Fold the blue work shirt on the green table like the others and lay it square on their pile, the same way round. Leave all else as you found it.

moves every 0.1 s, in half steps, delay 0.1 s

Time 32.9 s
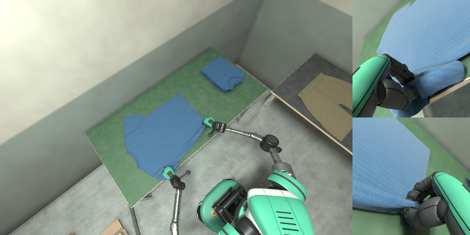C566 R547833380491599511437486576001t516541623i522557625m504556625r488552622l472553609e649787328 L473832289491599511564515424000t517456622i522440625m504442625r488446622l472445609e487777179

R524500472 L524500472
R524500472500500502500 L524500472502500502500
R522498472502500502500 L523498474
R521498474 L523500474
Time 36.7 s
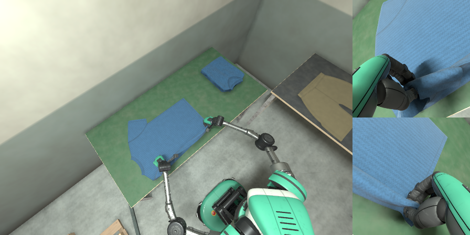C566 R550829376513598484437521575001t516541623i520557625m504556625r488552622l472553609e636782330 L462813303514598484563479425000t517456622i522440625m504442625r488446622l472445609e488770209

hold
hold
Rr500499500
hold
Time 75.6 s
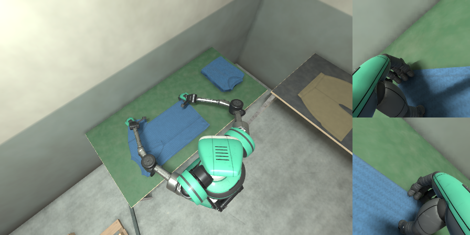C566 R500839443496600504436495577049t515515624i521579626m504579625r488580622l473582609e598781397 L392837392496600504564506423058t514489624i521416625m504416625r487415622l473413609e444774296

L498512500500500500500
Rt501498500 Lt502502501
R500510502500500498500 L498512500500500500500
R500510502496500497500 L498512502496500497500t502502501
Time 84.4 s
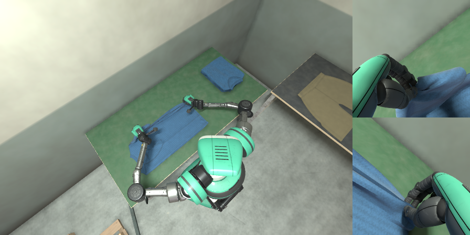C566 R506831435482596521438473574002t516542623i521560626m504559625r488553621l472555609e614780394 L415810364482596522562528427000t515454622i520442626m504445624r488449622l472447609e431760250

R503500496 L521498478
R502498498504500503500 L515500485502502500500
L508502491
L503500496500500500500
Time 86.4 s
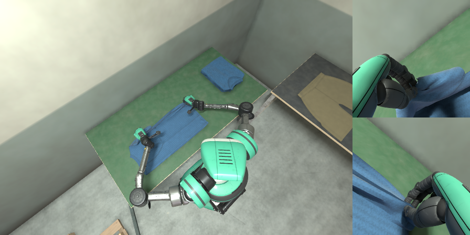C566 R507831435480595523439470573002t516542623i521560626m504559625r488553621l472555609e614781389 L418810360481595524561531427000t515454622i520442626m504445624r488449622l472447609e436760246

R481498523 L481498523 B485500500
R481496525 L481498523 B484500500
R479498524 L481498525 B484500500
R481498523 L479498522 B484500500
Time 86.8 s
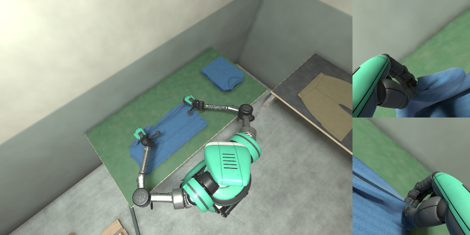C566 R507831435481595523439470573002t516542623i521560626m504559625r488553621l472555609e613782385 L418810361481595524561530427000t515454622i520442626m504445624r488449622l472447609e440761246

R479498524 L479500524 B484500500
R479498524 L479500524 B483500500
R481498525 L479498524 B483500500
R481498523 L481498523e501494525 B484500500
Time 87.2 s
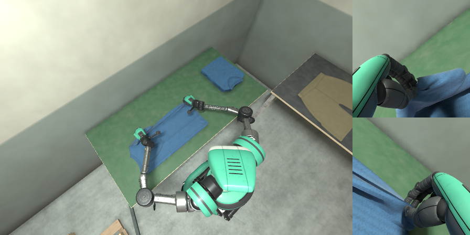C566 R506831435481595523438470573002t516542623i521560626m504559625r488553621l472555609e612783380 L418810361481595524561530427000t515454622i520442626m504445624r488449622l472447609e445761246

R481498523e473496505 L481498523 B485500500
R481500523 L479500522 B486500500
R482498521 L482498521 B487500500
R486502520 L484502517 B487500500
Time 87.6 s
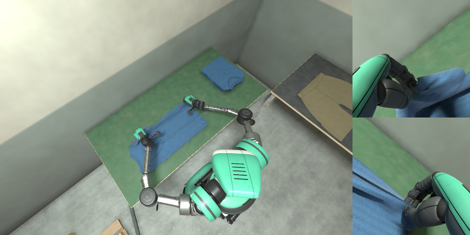C566 R506831435480595523439470573002t516542623i521560626m504559625r488553621l472555609e610782376 L418809361481595524561531427000t515454622i520442626m504445624r488449622l472447609e450760247

R486498518 L487498516 B488500500
R487498514 L487498514 B490500500
R489500512 L489500514 B491500500
R491500513 L489502512 B493500500
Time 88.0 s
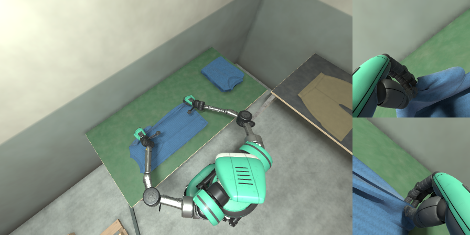C566 R507831435480595523439470573002t516542623i521560626m504559625r488553621l472555609e609782372 L418809361481595524561531427000t515454622i520442626m504445624r488449622l472447609e454760247

R492498509 L494498509 B494500500
R495498507 L495498505 B496500500
B498500500
hold
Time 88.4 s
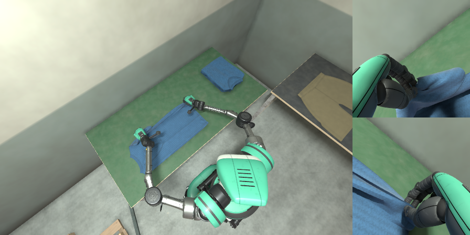C566 R507831435480595523439470573002t516542623i521560626m504559625r488553621l472555609e608782371 L418809360481595524561531427000t515454622i520442626m504445624r488449622l472447609e455761247

L500500502
hold
L500498500
hold
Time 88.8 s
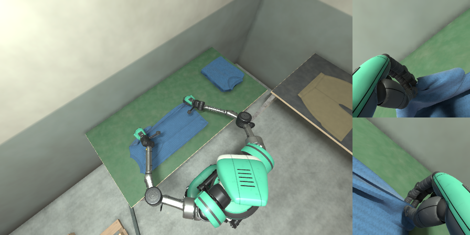C566 R506831435480595523439470573002t516542623i521560626m504559625r488553621l472555609e608782371 L418810361481595524561531427000t515454622i520442626m504445624r488449622l472447609e455761247

hold
hold
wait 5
R500498498502500500500 L505500493502500500500
R503498496504500503500 L511500488504500503500
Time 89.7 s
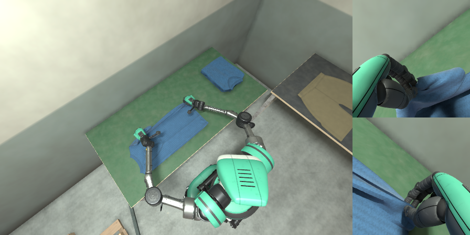C566 R507831435480595523439470573002t516542623i521560626m504559625r488553621l472555609e609782371 L418809361481595524561531427000t515454622i520442626m504445624r488449622l472447609e455761246

R505500495505500505500 L516500481503500505500
R505500495505500505500 L523502474505500505500
R507502495507500505500 L527506467507500505500
R505500493509500508500 L532510463509500508500
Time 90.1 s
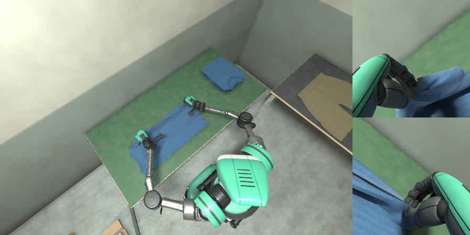C566 R507831434477594527440465572002t516543623i521560626m504559625r488553621l472555609e612784371 L422810356477593528560536429000t515454622i520442626m504445624r488449622l472447609e454762239

R508502491509500508500 L532512461509500508500
R507502493509500508500m500492497 L532512463507500507500
R507502493509500506500i499484494 L531516465507500505500e499508461
R505502493509500506500t502520491 L531518465507500505500
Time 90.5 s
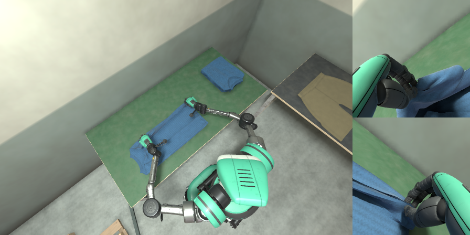C566 R508831433472590533442457569002t516543623i521560626m504559626r488553621l472555609e616787369 L428812348472590533558544431000t515454622i520442626m504445624r488449622l472447609e453765230

R508504491509500508500 L529518465507502505500
R508502491507500507500 L527520467507500505500
R506502491507500505500r500499500l500499500 L527522467507500505500
R506504491507500505500 L528526469507500505500
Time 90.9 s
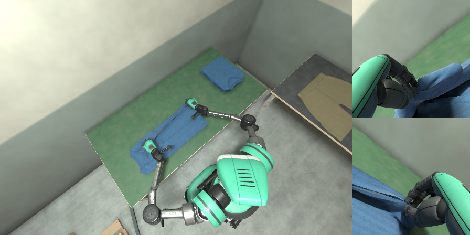C566 R510832431468587538444450566002t516543622i521560626m504559626r488553621l472555609e619790368 L435817341468587538556550434000t515454622i520441626m504445624r488449622l472447609e454769222

R508506491507500505500 L527530468505500505500
R507506493507500505500 L524532470505500505500
R507506493505500505500 L521530476505500505500
R505506495504502503500 L518526479504502503500
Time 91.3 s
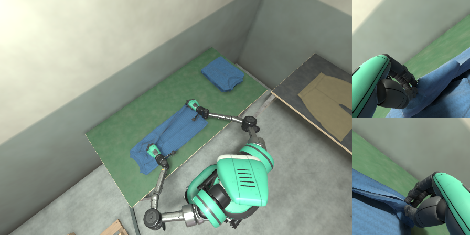C566 R511833430464583542446445564001t516543622i521560626m504559626r488552621l472554609e622793366 L440823334464583542554555436000t515454622i520441626m504445624r488449622l472447609e455772217

R503504496504502503500 L513520484504502503500
R503504496 L510514490
L505508495
hold
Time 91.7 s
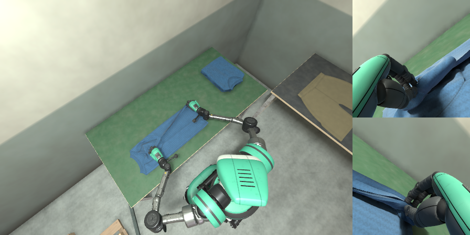C566 R512834429463582544448443563001t516543622i521560626m504559626r488552621l472554609e622794365 L442827332463582544552557437000t515454622i520441626m504445624r488449622l472447609e456774215

hold
hold
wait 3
R503498493 L511498488e501492494
R508498489 L518498479t503482492
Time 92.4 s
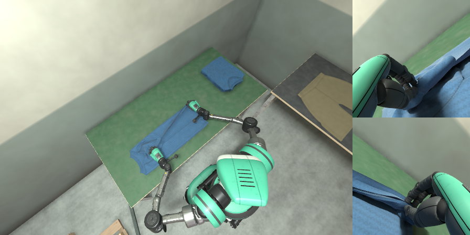C566 R512834429463582544447443563001t516543622i521560626m504559626r488552621l472554609e623794365 L443827331463582544552557437000t515454622i520441626m504445624r488449622l472447609e456773215

R508496491498500500500t501513495i499487496m501493497r500502500l500502500 L514496482498500500500t502488495i500513496m500503499r500498500l500499500
R505498495496500497500t500501500i500494498m501498499r500505501l500506500 L505498493496500497500t501501500i500506498m500499500r500494500l500495500
R502496498t499490502i500500499m500502499r500509500l501507500 L500496498497500495500t500512502i500498499m500494501r500490500l500493500
R502496498496500497500t499492501i500499499m500500499r500506500l500505500 L500496500t500510502i500500499m500497501r500495500
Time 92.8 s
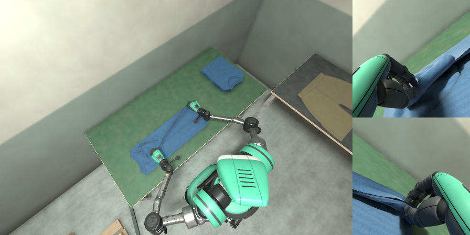C566 R513833427464583543447444564003t516541623i521559626m504559626r488556622l472558609e624793365 L445827328464583543553556436000t515456623i521442626m504444625r488445621l472444609e456772213

R503494496496500497500t499487501i500507500m500506500r500508500l500508500 L502494498496500497500t500515502i500494500m500493501r500492500l500492500
R503492496496500497500t500496500i500502500m500502500r500502500l500503500 L502494498496500497500t500505501i500497500m500498500r500497500l500496500
R502494498496500497500t500494500i500506500m500506500r500506500l500507500 L500494498496500497500t500507500i500493500m500493500r500493500l500492500
R500494498497498495500t500499500i500502500m500502500r500502500l500503500 L500496498496500497500t500501500i500498500m500498500r500498500l500498500
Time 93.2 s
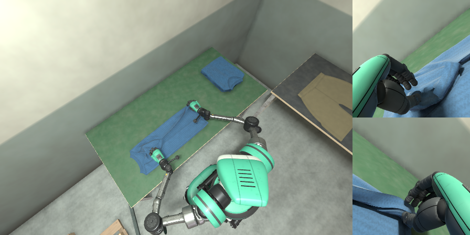C566 R514832427466585541446447565018t515530624i521563625m504563625r488563621l472565609e624791366 L445826328466585541554553435016t515469625i521438625m504438625r488438621l472436609e456771213

R501496496497498495500t500493500i500507500m500507500r500507500l500507500 L502496498496500497500t500506500i500494500m500494500r500494500l500494500
R503494496494500497500t500498500i500502500m500502500r500502500l500502500 L502494500495500495500t500502500i500498500m500498500r500498500l500498500
R502488498487502491500t500493500i500507500m500507500r500507500l500506500 L497490504488498489500t500506500i500493500m500494500r500493500l500493500
R500484502481500484500t500498500i500502500m500502500r500502500l500502500 L493486507481498484500t500501500i500499500m500499500r500499500l500498500
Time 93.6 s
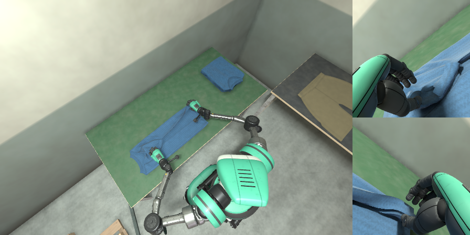C566 R514832426469587537444451567028t515525624i521568625m504568625r488569622l472571609e624789367 L445825328469588537556548433026t515474625i521433625m504433626r488432622l472430609e456770213

R500484502478500479500t500493500i500507500m500507500r500507500l500507500e480458520 L490484510477500481500t500506500i500494500m500494500r500494500l500494500
R500484500476500479500t500498500i500502500m500502500r500502500l500502500 L492484511475500481500t500502500i500499500m500498500r500499500l500499500
R500482500475500481500t501493500i500506500m500507500r500506500l500506500 L492484509475500481500t500507500i500494500m500493500r500494500l500494500
R498482500475500481500t501498500i500502500m500502500r500502500l500502500 L492484511478500479500t500502500i500499500m500499500r500499500l500499500e494472531
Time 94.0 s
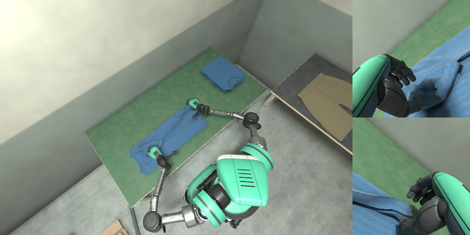C566 R515829426482596522438472574039t514520624i521574625m504574625r488574622l472576609e619781371 L444822329482596521562528426035t515478625i521428625m504428626r487427622l472425609e454766218

R494488501477500481500t500493500i500506500m500506500r500507500l500507500 L487490516477500481500t500506500i500494500m500494500r500494500l500494500
R487492504479500484500t500498500i500502500m500501500r500502500l500502500 L482496521479500484500t500501500i500498500m500499500r500498500l500499500
R484496507481500484500t500493500i500507500m500506500r500506500l500506500 L479500524481500484500t500506500i500493500m500494500r500493500l500494500
R482496507481500484500t500498500i500502500m500502500r500501500l500501500 L479498524481500484500t500502500i500499500m500499500r500499500l500499500
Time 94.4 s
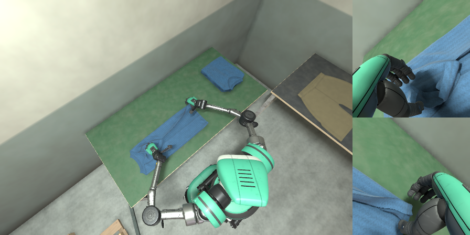C566 R513827426495600505436493577049t515515624i521579625m504579625r488580622l472582609e609778372 L441821332495600505564507423045t515483625i521423625m504423626r487422622l472421609e453762227

R482494507481500484500t500494500i500506500m500507500r500506500l500506500 L479498524481500484500t500507500i500494500m500494500r500494500l501495500
R484494507481500484500t500498500i500502500m500502500r500502500l501502500 L479498524481498484500t500502500i500499500m500499500r500499500l500498500
R486496508481500484500t500493500i500506500m500507500r500507500l501505499 L479498524481498484500t500506500i500494500m500494500r500494500l500493500
R487496506483500484500t500492500i500507500m500507500r500508500l500506498 L481500523483500484500t500510500i500490500m500490500r500490500l500493499
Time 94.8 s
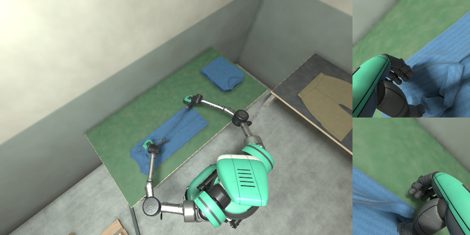C566 R510826427507599490436512576060t515510625i521584625m504585625r488585622l472587609e595774371 L437821337508599490564488424055t515488625i521418625m504418626r487418622l472415610e454761240

R491498502490500490500 L489500514489500492500l501495499
R496498499m500503500 Ll500496498
Ri500501500
hold
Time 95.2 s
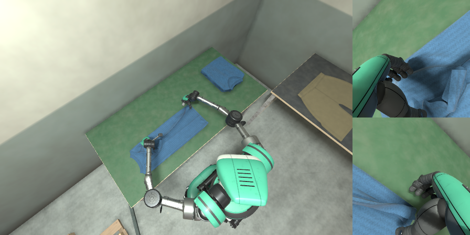C566 R509826427514598483437521575074t515502625i521591625m504591625r488592622l472593608e588773370 L436821340513598484563479425074t515498625i521409625m504409626r487408622l473409609e454761244

hold
hold
R500504500 L502504500500500498500
R500506500 L506510501498500498500
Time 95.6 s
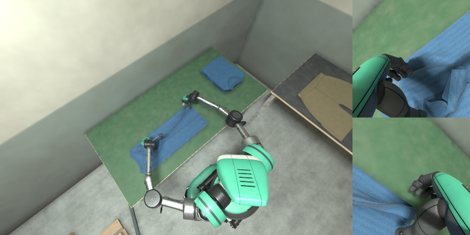C566 R509826427514598484437521575075t515502625i521591625m504592625r488592622l472593607e589773370 L436821340513598484563479425074t515498625i521408625m504409626r487408622l473410609e454761244

R500510500498500498500 L510516502
R500514498496500497500 L514520503498500498500
R502516498496500497500 L518524501496500497500
R502518498496500497500 L520526502496500497500
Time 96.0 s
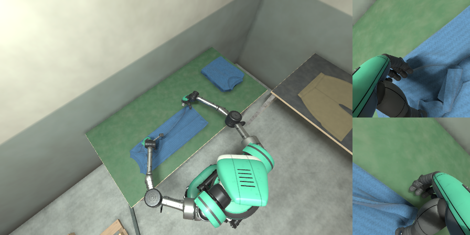C566 R509829427515597482438523575075t515502625i521591625m504592625r488592622l472593607e587774369 L438825340515597483562477425074t515498625i521408625m504409626r487408622l473410609e455763246

R503516496496500497500 L521522498496500497500
R503512494 L520518494e500498500
R505508495 L516510489
R507504495 L515504485
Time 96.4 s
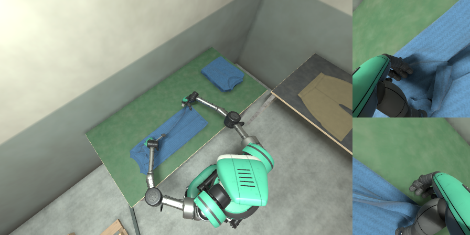C566 R510832426516597480438526574075t515502625i521591625m504592625r488592622l472593607e586775368 L442829339516597480562474426074t515498625i521408625m504409626r487408622l473410609e455763246

R508502491 L516502481
R511502488 L516502479
R513502486 L519500477
R513502484 L521500474
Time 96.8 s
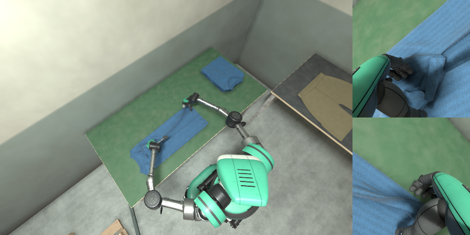C566 R512833424516597481438525574075t515502625i521591625m504592625r488592622l472593607e591776370 L446830335516597481562475426074t515498625i521408625m504409626r487408622l473410609e454763241

R514500482 L523500474
R514500482 L521500474
R515500485 L521500476
R515502485e523496507 L519502475
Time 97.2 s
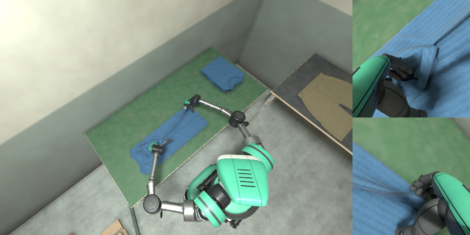C566 R514833421516597481438525574075t515502625i521591625m504592625r488592622l472593607e597777371 L450830330516597481562475426074t515498625i521408625m504409626r487408622l473410609e453763235

R515502485 L517502475
R516500483 L517500475
R516502483 L518500473
R515500485 L516500472
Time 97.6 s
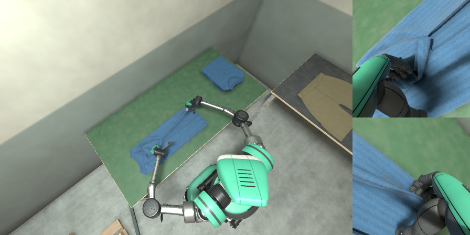C566 R518833417516597481438525574075t515502625i521591625m504592625r488592622l472593607e603777372 L454831324516597481562475426074t515498625i521408625m504409626r487408622l473410609e453763230

R515500485 L514500472
R516500483 L514500472
R518500481 L516500472
R518500483 L515500474e501492476
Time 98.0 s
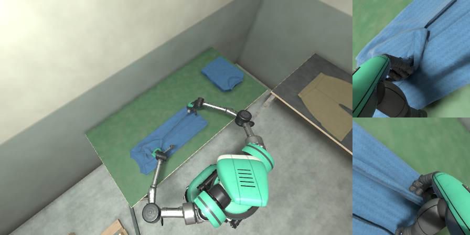C566 R521833413516597481438525574075t515502625i521591625m504592625r488592622l472593607e608778372 L457831318516597481562475426074t515498625i521408625m504409626r487408622l473410609e453763224

R518500481 L515500474
R518500481 L515498474
R518498481 L516498472
R518498479 L516500472
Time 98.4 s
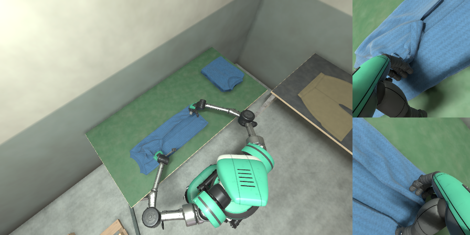C566 R525834410516597481438525574075t515502625i521591625m504592625r488592622l472593607e614778372 L461831313516597481562475426074t515498625i521408625m504409626r487408622l473410609e454762219

R518500479 L515500474
R518500479 L515500474
R516500483 L512498478
R513498486 L512498482
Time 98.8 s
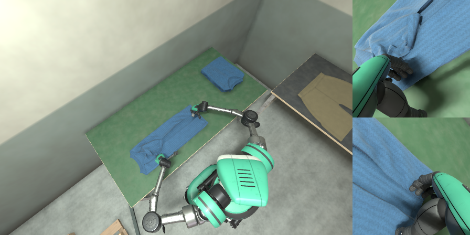C566 R529833405516597481438525574075t515502625i521591625m504592625r488592622l472593607e619778372 L464831307516597480562475426074t515498625i521408625m504409626r487408622l473410609e455763214

R510498490 L509500485
R508500491 L506500489
hold
hold
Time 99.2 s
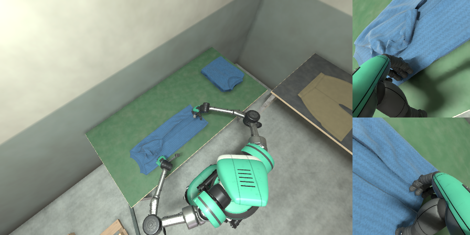C566 R531833403516597481438525574075t515502625i521591625m504592625r488592622l472593607e621778372 L465831304516597480562475426074t515498625i521408625m504409626r487408622l473410609e455763212

hold
R500494498t500501500r500499500 L497494504i500501500r500501500l499497499
R498488498502500500500t500502500i500498500m500498500r500498500l500499501 L492488509502500500500t501494500i500504500m500502499r500503500l500499500
R498482498504500503500t500505500i500497500 L487480514504500503500t500497500i500503500m500503500
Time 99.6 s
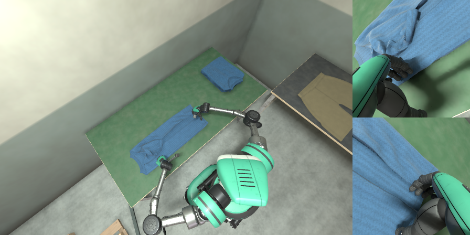C566 R531832403516597481438525574074t515502624i521591625m504591625r488592622l472593608e621778372 L465830305516597481562475426072t515497625i521410625m504409625r487409622l473409609e455763213

R497478495504500503500t500501500i500498500r500498500l500497501 L484476517504500503500t500495500i500503500m500502500r500505500l500503501
R495472495505500505500t500504500i500498500m500499500r500498500e508486502 L479474522505500505500t500500499i500502500m500502500r500502500l500502501
R493468495507500505500t501511500i500494500m500496500r500496500l500497501 L474474528507500505500t500497500i500505500m500505500r500505500l500504500
R493470493507500505500t501500500i500499500m500499500 L472482529507500505500t500497500l500503500
